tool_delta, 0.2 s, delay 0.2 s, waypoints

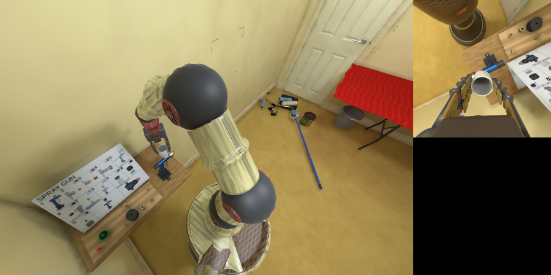R -244 700 441, 0 100 0, -92 0 -39, 50. Base. Camera 955, 0 80 60, 100 0 0

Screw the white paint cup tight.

R500500500500500601490 B500500500
